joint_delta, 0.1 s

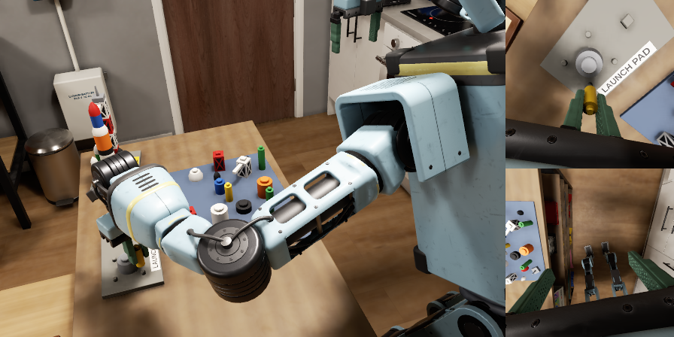R joints 121 8 -68 87 101 -114 83, 432 2 344, 0 0 -100, 0 -100 0, 110. L joints -5 73 31 88 74 -95 4, 330 661 73, -1 2 -100, 24 -97 -2, 18. Torso joints 459. Base. Camera -395 772 768, 71 -39 -58, -52 -85 -6

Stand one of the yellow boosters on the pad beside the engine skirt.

L499497495502498505501482 B500500500
